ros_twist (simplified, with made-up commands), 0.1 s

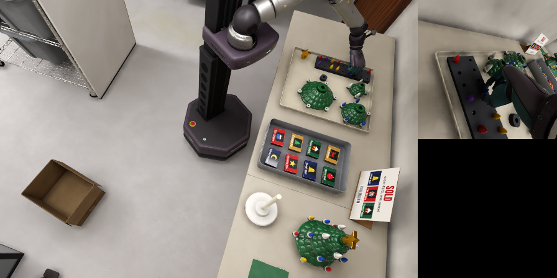R 415 531 880, 0 0 -100, 97 -25 0, 5, tips 15 32 124, 16 60 126, 6 43 74, -10 40 66, -21 39 60. Base. Camera 666 -672 1953, -31 28 -91, 58 81 5

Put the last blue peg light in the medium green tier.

twist: {linear: {x: 0.001, y: -0.001, z: 0.010}, angular: {x: 0.00, y: 0.00, z: 0.00}}
gripper: {position: 0.000}
thumb: {thumb_x: 0.000, thumb_y: 0.000, thumb_z: 0.000}
index: {index_x: 0.000, index_y: 0.000, index_z: 0.000}
middle: {middle_x: 0.000, middle_y: 0.000, middle_z: 0.000}
ring: {ring_x: 0.000, ring_y: 0.000, ring_z: 0.000}
little: {little_x: 0.000, little_y: 0.000, little_z: 0.000}
cmd_vel: {linear: {x: 0.000, y: 0.000}, angular: {z: 0.00}}
